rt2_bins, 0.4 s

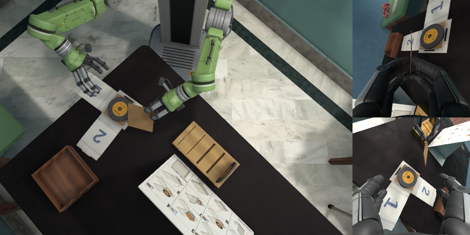R 538 -231 1024, 35 61 -71, 87 8 49, 117, tips 19 -67 146, 18 66 147, -18 66 146, -18 -66 147. L 619 -12 987, 46 -70 -55, -67 13 -73, 0, tips 19 5 146, 18 -7 146, -18 -6 146, -18 6 146. Base. Camera 810 119 1951, -19 -3 -98, -18 98 1

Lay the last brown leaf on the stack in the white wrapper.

0 128 128 128 128 128 128 17 128 128 128 128 128 128 128 128 128 128 128 128 119 86 124 151 99 80 254 128 128 128 128 128 128 128 128 128 128 128 128 128 128 128
